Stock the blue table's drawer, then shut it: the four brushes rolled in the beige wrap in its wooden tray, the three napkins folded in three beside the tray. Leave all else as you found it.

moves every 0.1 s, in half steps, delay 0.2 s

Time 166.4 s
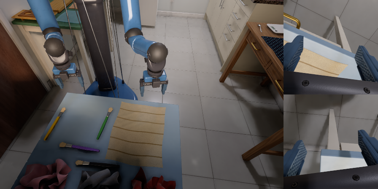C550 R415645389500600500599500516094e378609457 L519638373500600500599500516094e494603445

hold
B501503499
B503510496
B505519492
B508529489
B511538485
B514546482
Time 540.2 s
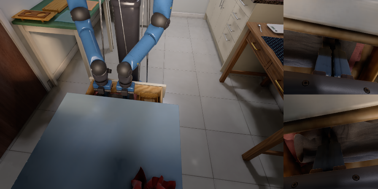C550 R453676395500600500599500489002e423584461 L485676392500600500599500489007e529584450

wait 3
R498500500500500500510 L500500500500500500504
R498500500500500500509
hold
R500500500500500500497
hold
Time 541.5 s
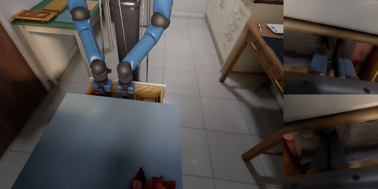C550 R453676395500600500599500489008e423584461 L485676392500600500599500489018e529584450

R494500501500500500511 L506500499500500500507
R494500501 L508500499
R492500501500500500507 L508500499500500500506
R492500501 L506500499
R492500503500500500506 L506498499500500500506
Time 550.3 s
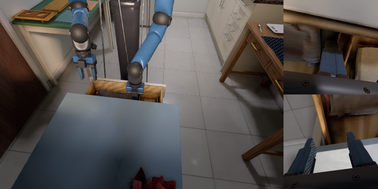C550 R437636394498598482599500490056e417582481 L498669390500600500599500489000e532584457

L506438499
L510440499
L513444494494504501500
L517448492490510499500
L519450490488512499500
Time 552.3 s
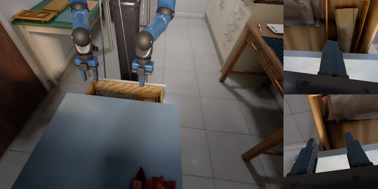C550 R440642395499599488599500489046e418582478 L505640387499599486598498478000e536582468

R521536504512500499500 L479540510514488500500
R519538504512500499494 L479540512514488500500
R517538504510500499500 L483542510512490501500
R512542503506500499494 L489546505
R510546503 L490548503502498502500
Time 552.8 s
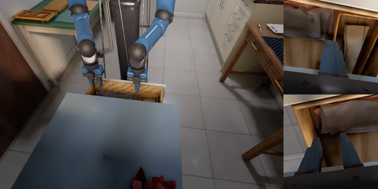C550 R446653395499600500599501489028e419583471 L500653390500600500599500489000e534583461

R508550501500500500494 L494550503
R506550501 L496550502
R504550502500500500494 L496550500
R504552502 L498552500
R504550502500500498494 L498552500
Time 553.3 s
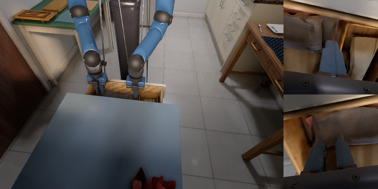C550 R448666396499600500599501489016e421584467 L498666390499600500599501490000e533583458

R504546500 L498548500
R502528500500500500497 L498528500
hold
R500500502500500500497
hold
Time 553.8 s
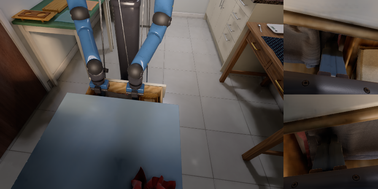C550 R449676396500600501599501489004e422584463 L498676390499600500599501490000e531584455

hold
L500500500
L500502500
R500502500 L500504500
L500504500
L500504500
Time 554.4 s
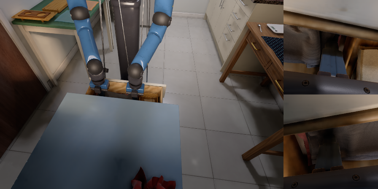C550 R449676396500600501599500489000e422584463 L498676390499600500599501490000e531584454

R500502500 L500504500
R498502500
R492502501
R488502501
R488502501
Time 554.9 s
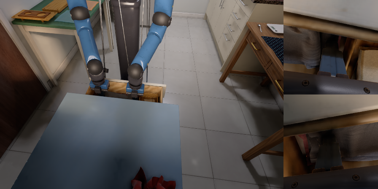C550 R448676396500600501599500489000e422584463 L498677390499600500599501490000e531584454

R488502501
R486502502
R484504502
R484504502
R484506504
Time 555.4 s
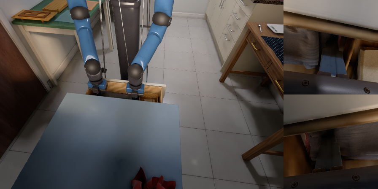C550 R445676396500600500599500489000e422584465 L498677390499600500599501490000e531584454

R484506504
R484504504
hold
L502504502
hold
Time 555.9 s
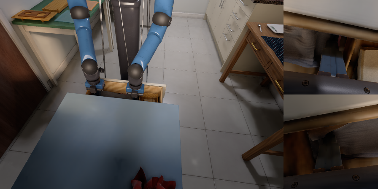C550 R442676396500600500599500489000e421584466 L498677390499600500599501490000e531584454

hold
R496476502 L502476500500500498500
R496448502498500500500 L504448500500500496500
R500436500 L504434500
R500438502 L504436504
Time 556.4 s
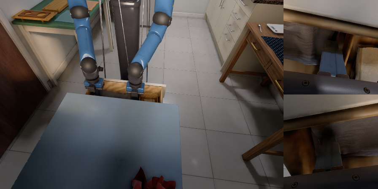C550 R441669397500600500599500489000e421584469 L498669390500600500599500490000e532584456

R498440498 L508438501
R494442497 L510440497500502500500
R489446495494496503500 L513444493494506501500
R485448494488490503500 L517448492490510499500
R481450494488488503500 L519450492488510499500
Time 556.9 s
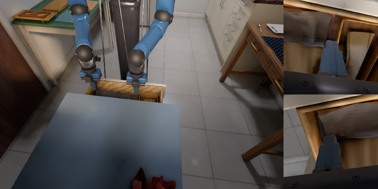C550 R440653396499600496600501492000e419583474 L501653389500600497599500487000e534583462

R479452494488488503500 L519452490486510500500
R479454494486488504500 L521452488486512500500
R481452492486490504500 L521452488486512500500
R481452492486490504500 L521454488486510500500
R481456492488490501500 L519456490488510499500
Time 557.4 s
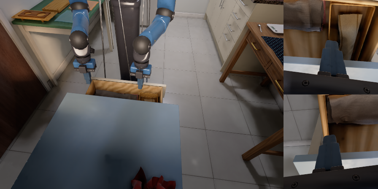C550 R435640394498599485600503501000e418582481 L506640386499599485597497477000e537582469

R488474497492494501500 L511472495
L504492500498502500500
hold
R500500498
hold
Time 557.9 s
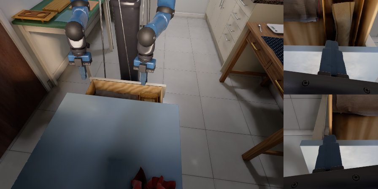C550 R432634393498598479600504506000e418581484 L508634385498598479596496473000e537581472

hold
R495492489496486504500 L500492478494514497500
R487486477491474511500 L501486454489526491500
R485484471489470511500 L502484445487530491500
R485484470489470511500 L502484445487530491500
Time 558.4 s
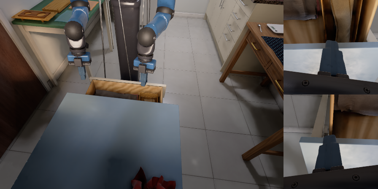C550 R431633391496597475598508516000e418581483 L509633380499597475593492464000e536582470

R487482471489470511500 L500484448487530491500
R487482473489470511500 L500482450485530492500
R487484473487470513500 L500482450485530492500
R487484473487470513500 L500482450487530489500
R487484473489470511500 L500484446487530489500
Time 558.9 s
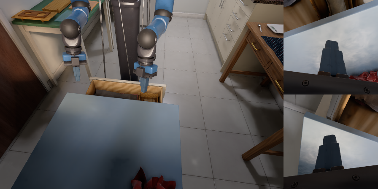C550 R427628383494593464588522542000e419582483 L509628366498593463578479441000e533583463

R487484471489470511500 L500486444487528491500
R487488471490470515500 L499488438487528489500
R485490475490472519500 L501490432486528483500
R485492475490472519500 L500490428486528481500
R485494475490472519500 L500492426486528483500
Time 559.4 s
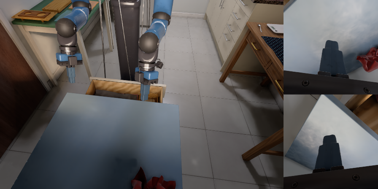C550 R423624375493588452567539563000e421582482 L509625347497588452552461424000e530584453

R485494475490472521500 L500492426486528483500
R485492475490472521500 L498492426486528481500
R485492475490472521500 L498492426486528481500
R487492475490472519500 L498492426486528483500
R487492475490472519500 L498492426486528483500
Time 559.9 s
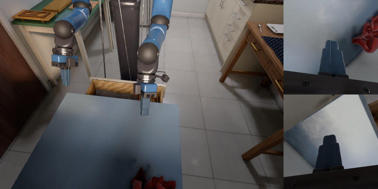C550 R419623368491582443541555573000e422582481 L508623328497582443526446420000e527583439

R487492475490474521500 L498492426486528481500
R487492475490474521500 L498490426486528481500
R487494477492474519500 L499492432486526483500
R493496487495484511500 L499494458491516491500
hold
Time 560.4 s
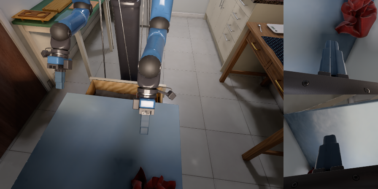C550 R415621361492575434510566574000e423582480 L508621307493575434494434425000e525580425

hold
hold
hold
L500502500
R500510500e500510500 L500512500e500510500
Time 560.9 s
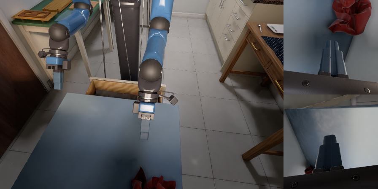C550 R415621361493574434508567574000e423582480 L508621306493574433492433426000e525579424

R500526500e500526500 L500526500e500526500
R500540500e500538500 L500540500e500538500
R500546500e500542502 L500546500e500542500
R500546500e500542502 L500546500e500542500
R500538500e500540500 L500536500e500540500
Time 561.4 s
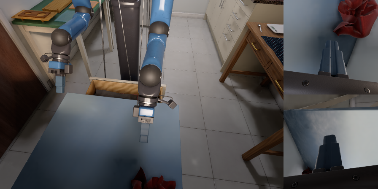C550 R415629361493574434508567574000e423589480 L508629306493574433492433426000e525587424

R500522500e500534500 L500522500e500534500
hold
hold
hold
hold
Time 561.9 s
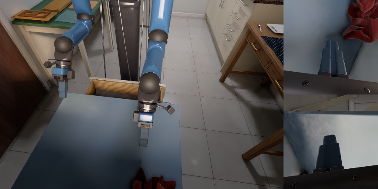C550 R415634361493574434508567574000e423596480 L508634306493574433492433426000e525593424

hold
L498504480
L495508458
L496508448
L497508454
L497504472
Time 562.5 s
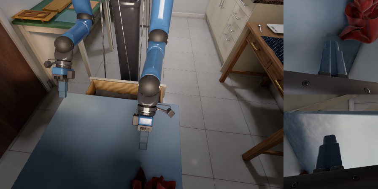C550 R415634361493574434508567574000e423596480 L507636300493574433492433426000e524590416

hold
hold
hold
L499502490500506500500
L498504478500510500500
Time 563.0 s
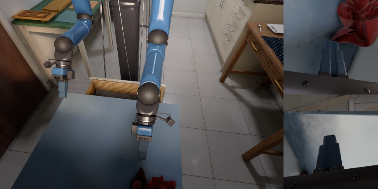C550 R415634361493574434508567574000e423596480 L507636295493574433492433426000e523589413

L495504476500512500500
L495502476500514500500
L496502478500514500500
L496500478500514500500
L496502478500514500500
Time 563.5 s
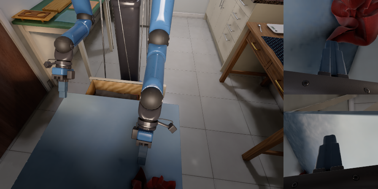C550 R415634361493574434508567574000e423596480 L506637289486574435484433427000e524585406

L496506480500512498500
L496512486500508500500
L497516490
L497518492500500500500
L498522496
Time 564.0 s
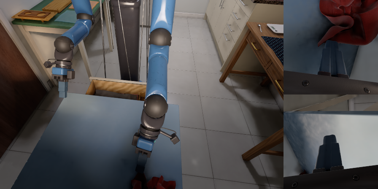C550 R415634361493574434508567574000e423596480 L505640284479574436477433429000e524581399

L498524496
L499522494
L500512498
L500504500
hold
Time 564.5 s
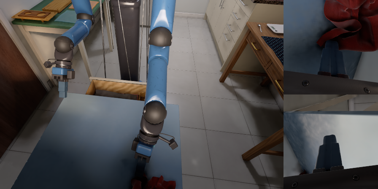C550 R415634361493574434508567574000e423596480 L504646283480574436477433429000e524579396

hold
hold
hold
L500502500
L500506500
L500508502
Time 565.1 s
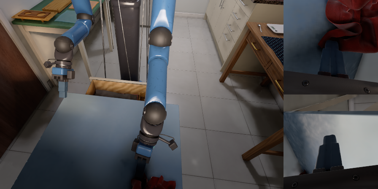C550 R415634361493574434508567574000e423596480 L504646283480574436477433429000e524579396

L500510502
hold
L498510502
L495510507
L487510511
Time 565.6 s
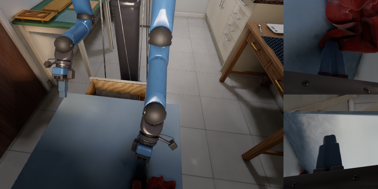C550 R415634361493574434508567574000e423596480 L504646283480574436477433430000e524578396

L478510517
L470510521
L468510522
L468510520
L468510520
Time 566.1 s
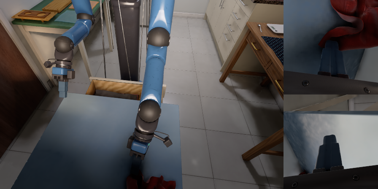C550 R415634361493574434508567574000e423596480 L497646286480574435477432430000e522581400

L468510522
L468510522
L468510522
L468510522
L468510520
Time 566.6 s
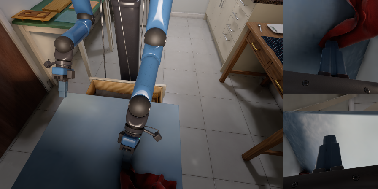C550 R415634361493574434508567574000e423596480 L490646291480574435477432430000e519584404

L468510520
L468510522
L466510522
L464510522
L462510522
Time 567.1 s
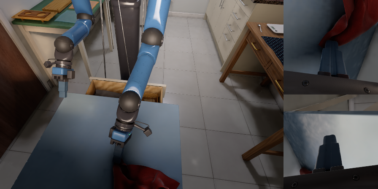C550 R415634361493574434508567574000e423596480 L481646295480574435477432430000e516585408

L464510522
L462510522
L462510522
L462510524
L464510524
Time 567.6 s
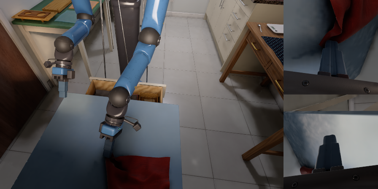C550 R415634361493574434508567574000e423596480 L471646301480574435477432430000e513586411

L464510522
L462510522
L462510522
L466510520
L479510512
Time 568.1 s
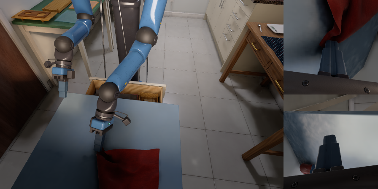C550 R415634361493574434508567574000e423596480 L461646306480574435477432430000e509587413

hold
hold
hold
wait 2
L496510504
L483510512502498500500
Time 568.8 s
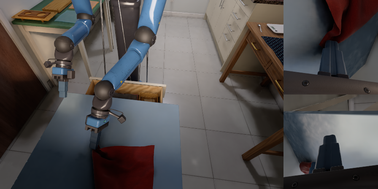C550 R415634361493574434508567574000e423596480 L459646307480574435477432430000e508587413

L470510519502494500500
L464510522
L464510522504496500500
L466510520504494502500
L464510520502494502500
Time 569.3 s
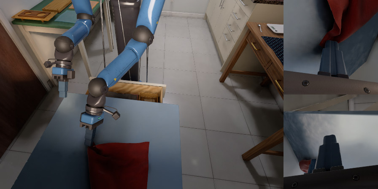C550 R415634361493574434508567574000e423596480 L452646311482574435479433429000e505586414

L464510522502494500500
L466510522502494500500
L464510522502496500500
L464510520502496500500
L466510520504494500500
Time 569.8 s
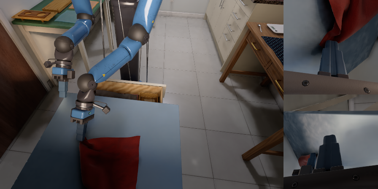C550 R415634361493574434508567574000e423596480 L442646316485573434483432429000e500585415

L466508522504494502500
L464508522502494502500
L468510518502496500500
L483510512
hold
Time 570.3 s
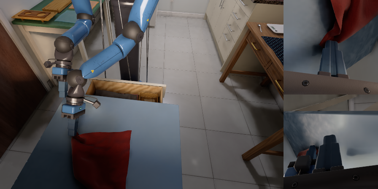C550 R415634361493574434508567574000e423596480 L432646321489574433487432428000e493582415

hold
L502492504
L503476506
L504464504
L513466507
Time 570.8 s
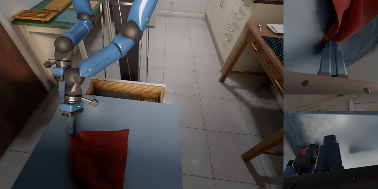C550 R415634361493575434508567574000e423596480 L432644322489574434487433427000e494583416

L527474507500498500500
L541482506
R500500500 L553488506
L557492508500498500500
L559492508
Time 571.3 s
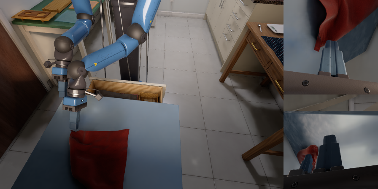C550 R415634361493574434508567574000e423596480 L441637324489574434487433427000e501588421

L557492508500498502500
L559492508
L559494510502498500500
L557494506
L555496502500498500500
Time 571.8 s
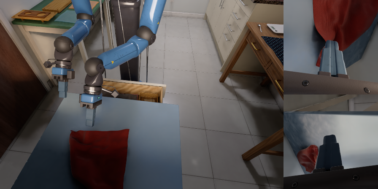C550 R415634361493574434508567574000e423596480 L459635326490575435489434426000e512593428

L554500498500496500500
L554504494
L551506488
L549508487500498500500
L549508487500496500500
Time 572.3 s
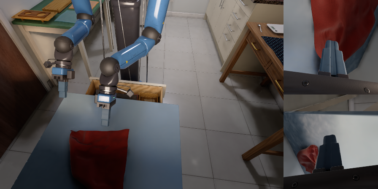C550 R415634361493574434508567574000e423596480 L472635325491575435491434425000e518595432

L549508487
L551508486500498498500
L547508489
L527504493498498500500
hold
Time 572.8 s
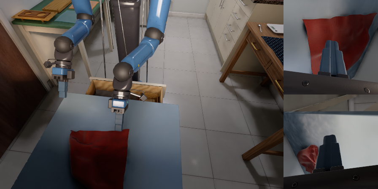C550 R415634361493574434508567574000e423596480 L485638321493575435492434425000e521595433

hold
hold
L500500500
R502500498
R510500483
R519498468
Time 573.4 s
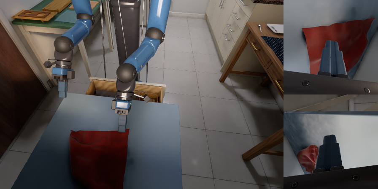C550 R415634361493574434508567574000e423596479 L486638321493575434493433426000e522595433

R522498459 L500500498
R522500459
R522500459 L500500498
R522498461
R524496461
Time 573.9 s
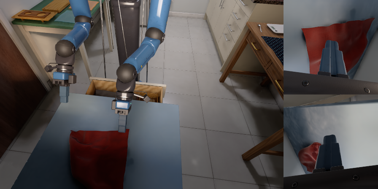C550 R420635352493575434508567574000e422597469 L486638321493575434493434426000e522595433

R524498461
R522500461500498500500 L500500498
R522500461
R522498459
R520500462 L500500500
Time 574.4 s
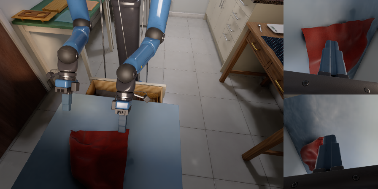C550 R426634341493574434507567574000e423597458 L486638320493575434493433426000e522595433

R518504464 L500502498
R516508466 L500504498
R516510466 L500504500
R516510466498500500500 L500504500500500498500
R514510466 L500506500
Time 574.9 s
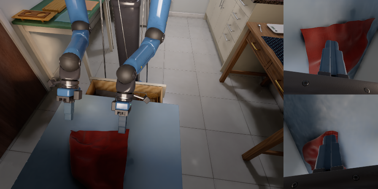C550 R432636329493574434507567574000e424596447 L486639320493575434493433426000e521595433

R512510466 L500506500
R513512468 L500506500
R511514475 L500508500
R508518483 L500514498
R505522491 L500518500
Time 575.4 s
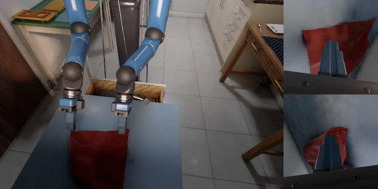C550 R435639321493574433507567574000e426594438 L486640320494575434492434426000e521595432

R502526498 L500520502
R500526502 L500522502
R500516502 L500514500
hold
hold
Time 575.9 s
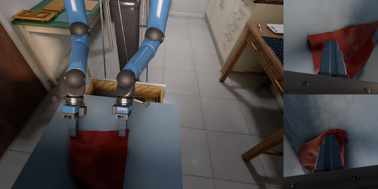C550 R436646319493574433507567574000e427594437 L486646320494575434492434426000e521595432

hold
L500500500
R500502500 L500504500
R500504500 L500506500
R500506502 L500508502
L500510502
hold
